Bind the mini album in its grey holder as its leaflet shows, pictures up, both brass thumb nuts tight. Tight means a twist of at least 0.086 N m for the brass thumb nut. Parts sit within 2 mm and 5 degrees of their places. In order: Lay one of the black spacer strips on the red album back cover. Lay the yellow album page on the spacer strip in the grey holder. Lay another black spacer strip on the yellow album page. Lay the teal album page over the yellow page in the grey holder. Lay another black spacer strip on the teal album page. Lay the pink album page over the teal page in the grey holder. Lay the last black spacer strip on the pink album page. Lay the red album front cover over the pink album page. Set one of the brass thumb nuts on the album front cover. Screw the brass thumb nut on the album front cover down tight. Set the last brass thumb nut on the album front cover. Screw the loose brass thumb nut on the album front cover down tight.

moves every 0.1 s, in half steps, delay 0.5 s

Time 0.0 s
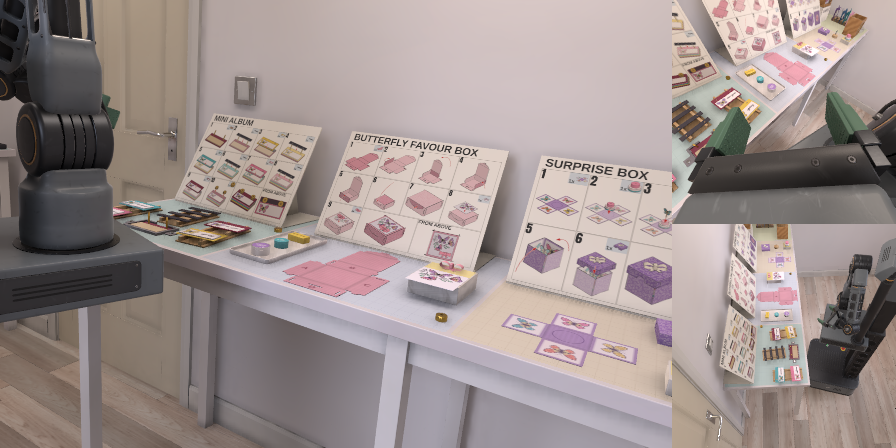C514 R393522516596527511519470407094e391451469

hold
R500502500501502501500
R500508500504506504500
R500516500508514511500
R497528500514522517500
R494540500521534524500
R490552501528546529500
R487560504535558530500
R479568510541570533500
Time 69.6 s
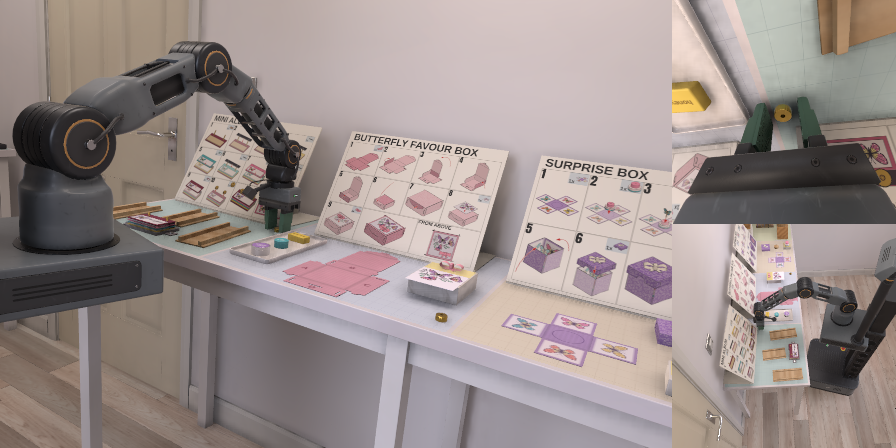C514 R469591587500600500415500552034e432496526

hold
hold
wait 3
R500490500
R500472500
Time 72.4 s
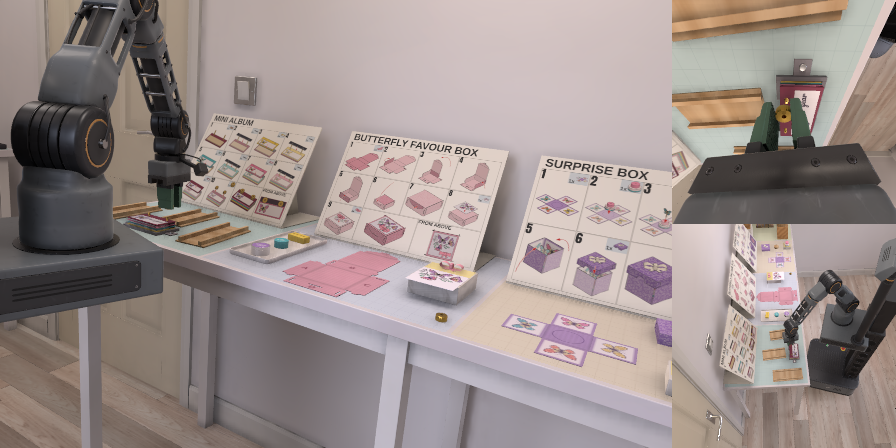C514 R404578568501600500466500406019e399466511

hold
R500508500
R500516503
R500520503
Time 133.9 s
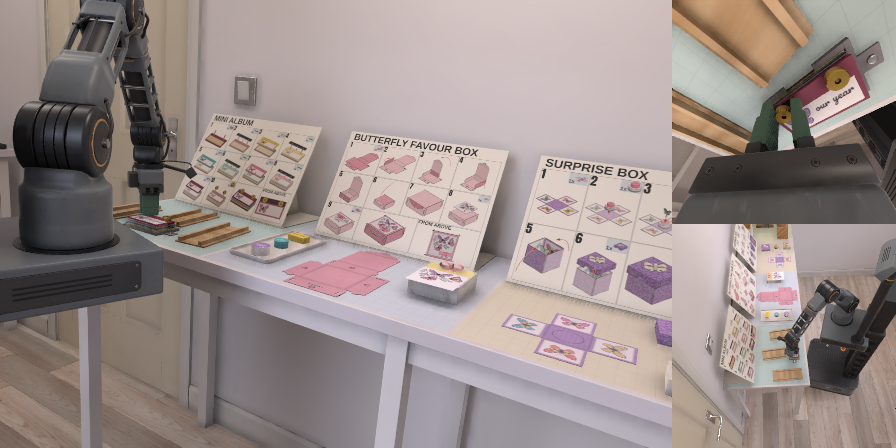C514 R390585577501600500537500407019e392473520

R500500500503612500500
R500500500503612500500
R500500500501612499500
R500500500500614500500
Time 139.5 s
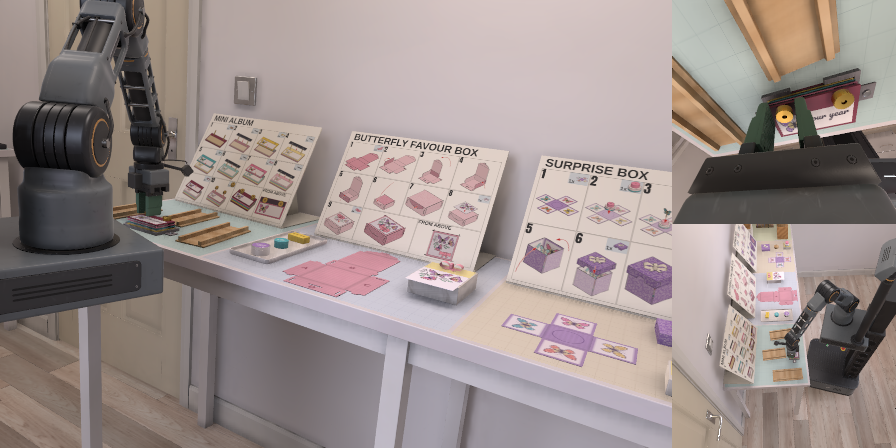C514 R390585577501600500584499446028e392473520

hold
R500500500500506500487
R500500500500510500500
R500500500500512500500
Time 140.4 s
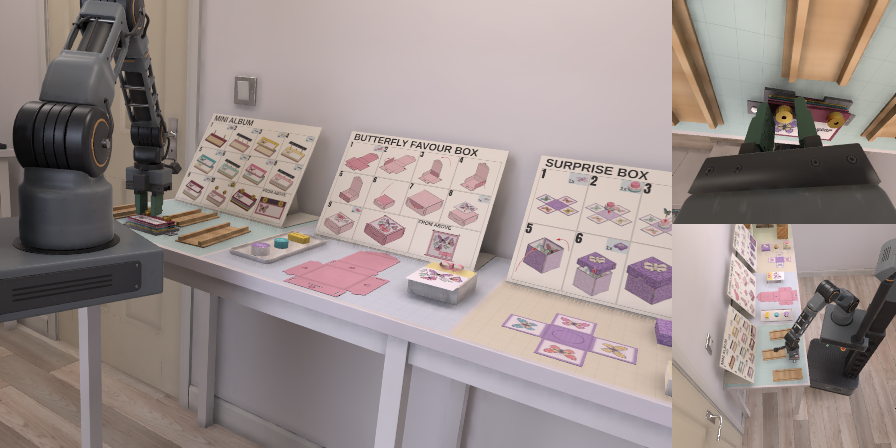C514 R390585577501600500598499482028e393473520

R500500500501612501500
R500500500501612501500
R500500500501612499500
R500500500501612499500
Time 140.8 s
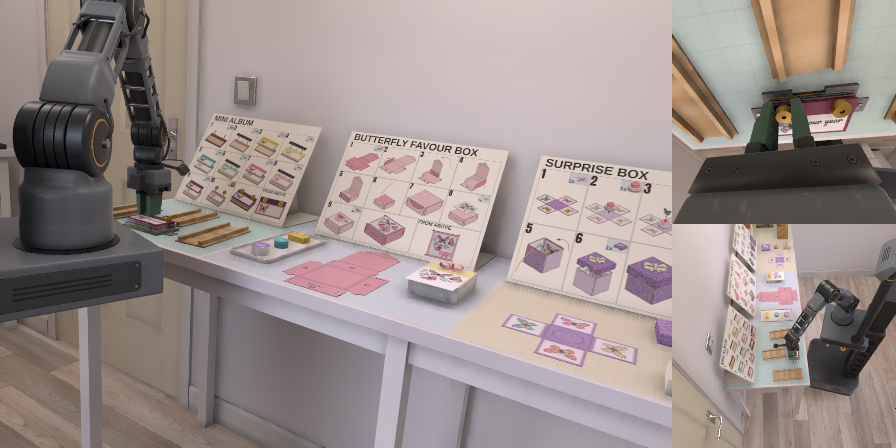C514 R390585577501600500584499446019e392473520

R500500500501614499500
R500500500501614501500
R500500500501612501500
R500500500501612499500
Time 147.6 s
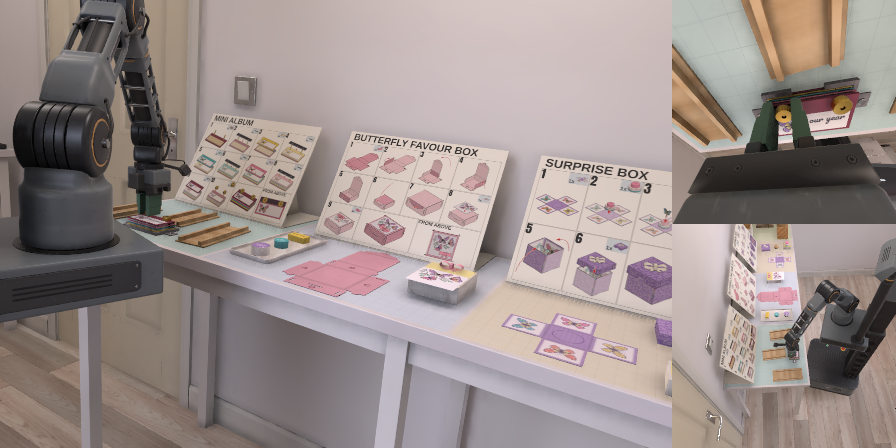C514 R390585577501600499584499446019e393473520

R500500500503614500500
R500500500503612500500
R500500500501612499500
R500500500500614500500
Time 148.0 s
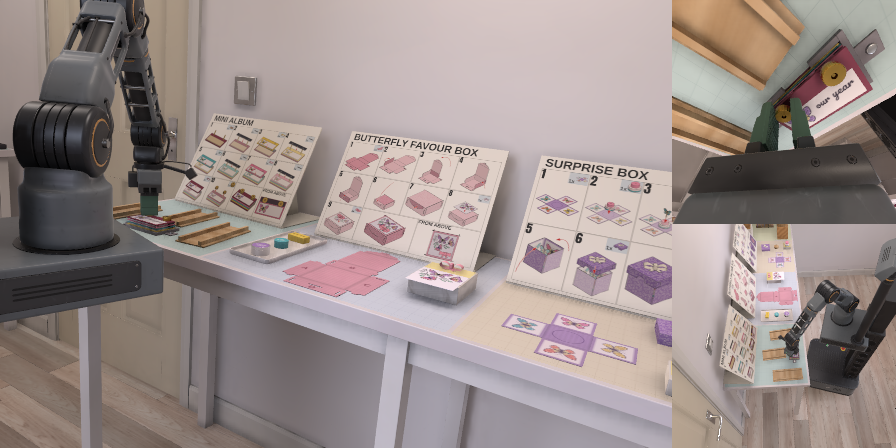C514 R390585576501600499527499404019e392473520

R500500500501614499500
R500500500501614499500
R500500500501614499500
R501500501501612499500
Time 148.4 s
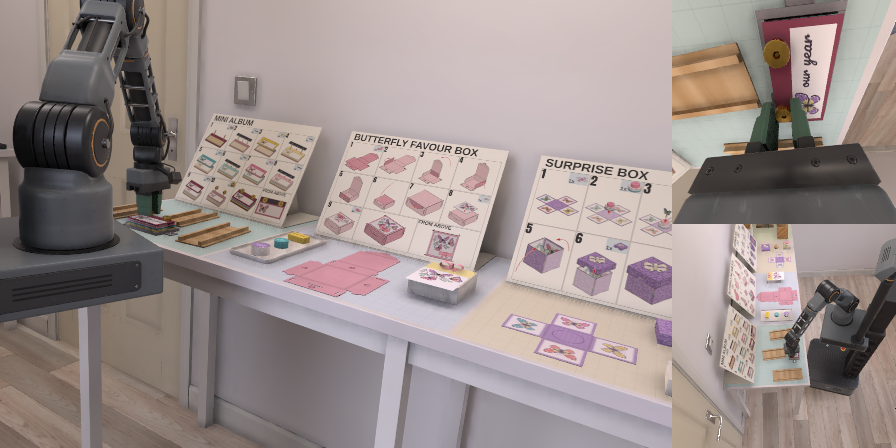C514 R390585576501600500448500415019e392473520

R501500501501612499500
R500500500501612499500
R500500500501614499500
R500500500501614499500
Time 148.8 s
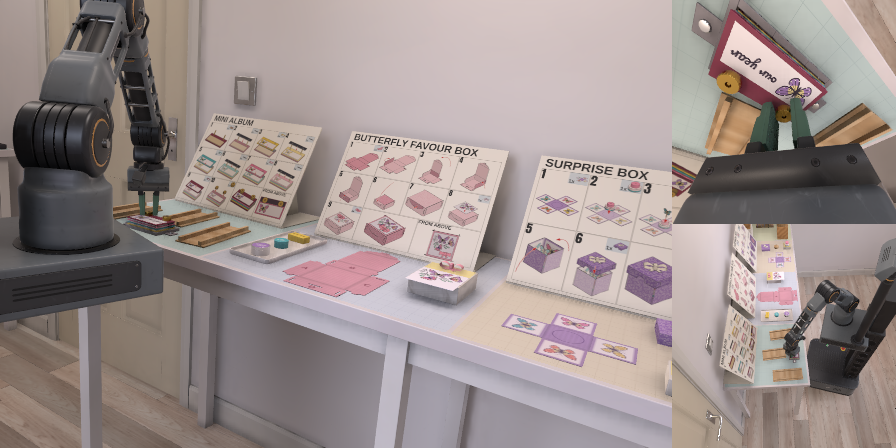C514 R390585576501600499402501481019e392473520

R500500500501614499500
R500500500501610499500
R500500500501590499500
R500500500501568499500
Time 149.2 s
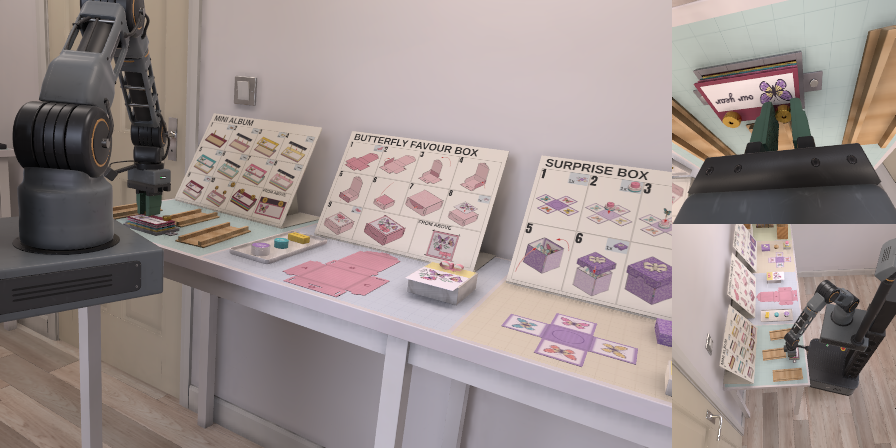C514 R390585576501600499419501559019e392473520

R500500500500558500500
R500500500500558500500
R500500500501558499500
R500500500501554499500
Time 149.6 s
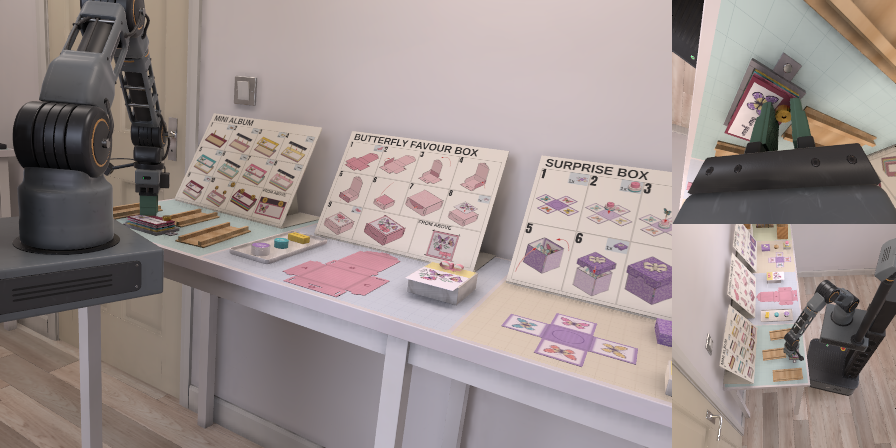C514 R390585577500600499488501599019e393473520

R500500500500534500500
hold
hold
R500500500500502500515
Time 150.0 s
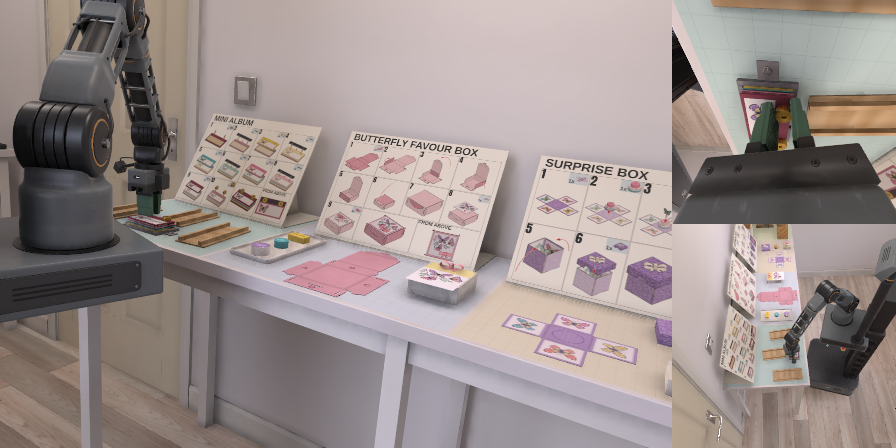C514 R390585576500600499534501594019e393473520

hold
hold
hold
hold
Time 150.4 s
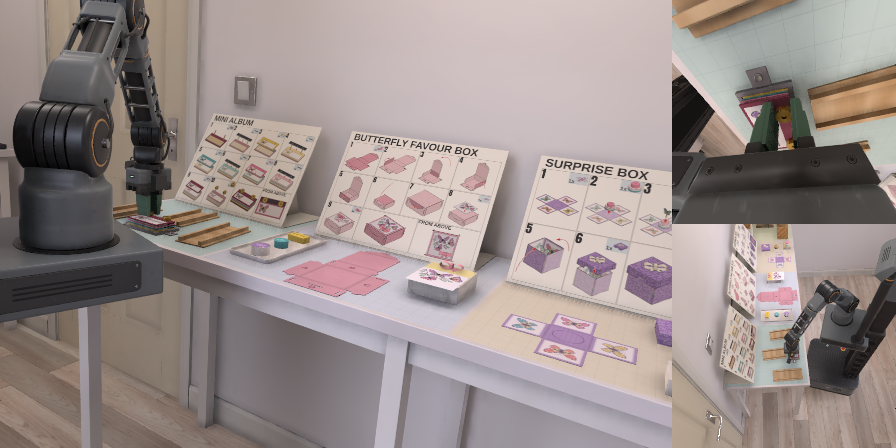C514 R390585577501600499556500583019e393473520

hold
R500498500
R500490500
R500482500
R501476499
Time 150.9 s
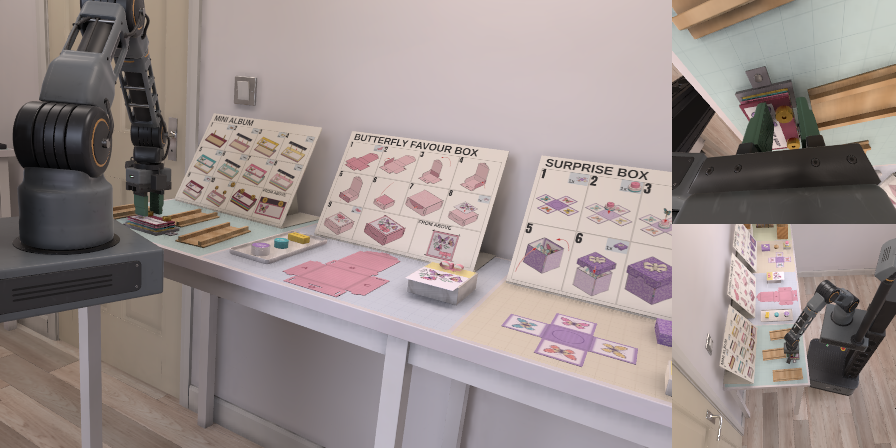C514 R390585577501600499557500582034e392473520

R501470499503500500500
R501458499508500500500
R500450497516500502500
R500448494525500500500
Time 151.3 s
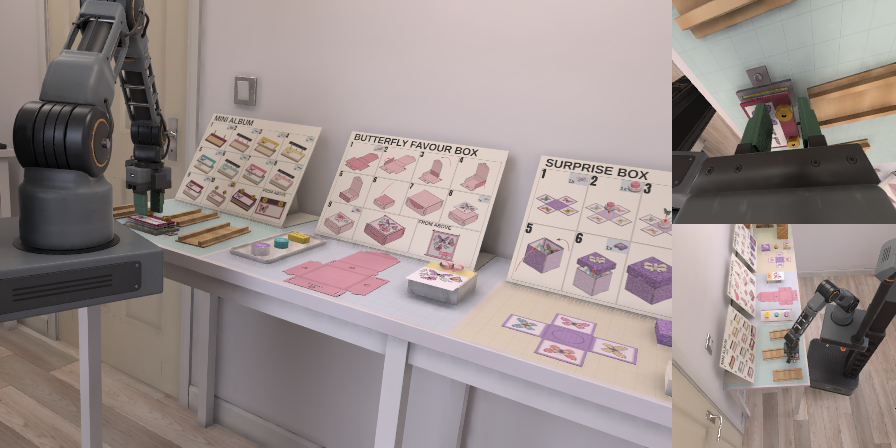C514 R390584577501600499557500582034e392473520

R502450487533500502500
R499452482534500500500
R500458480531500500500
R500468483525498500500
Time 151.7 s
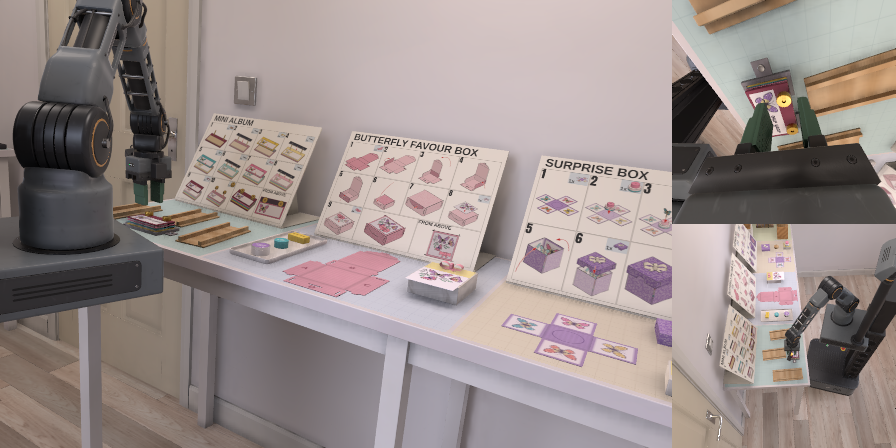C514 R390576576500600503557497582034e393469515

R502478487518500502500
R502488493510500502500
hold
hold
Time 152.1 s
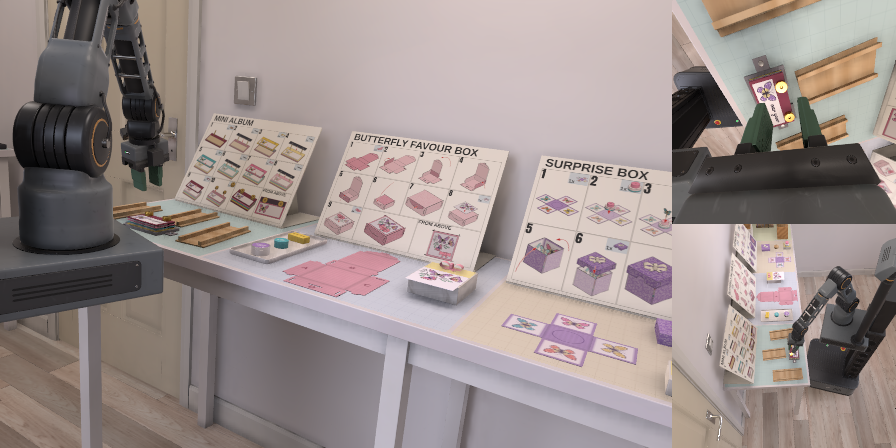C514 R390566573500597526557479579034e393460502

hold
hold
hold
hold
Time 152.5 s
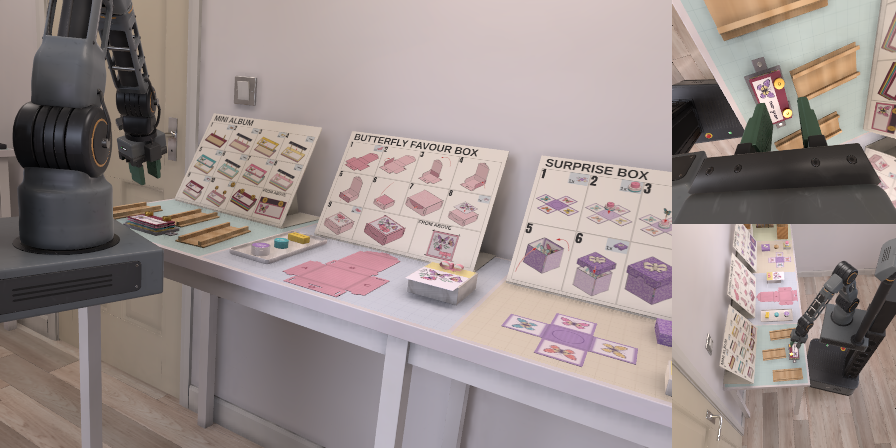C514 R390562571499593537557470577034e394456493

hold
hold
hold
hold
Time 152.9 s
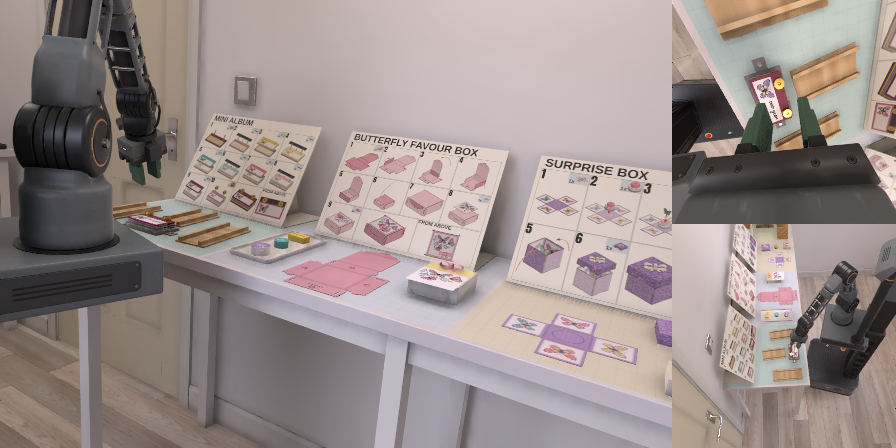C514 R390562571499593537557471577034e394456493

hold
hold
hold
hold
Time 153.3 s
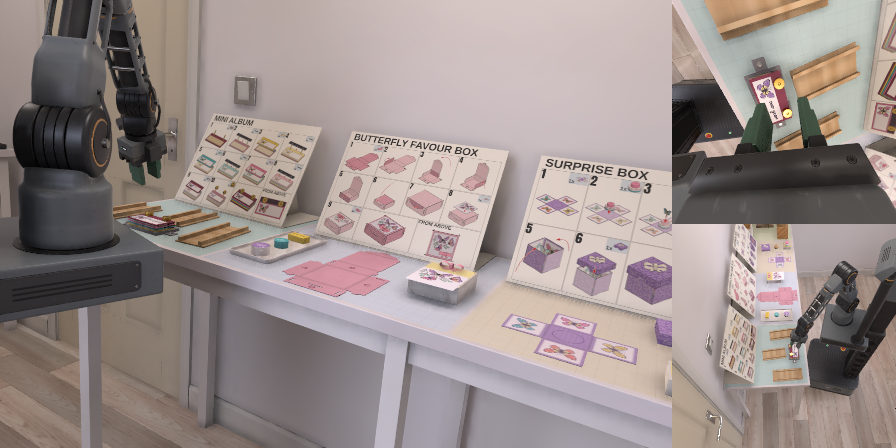C514 R390562571499593537557471577034e394456493

done
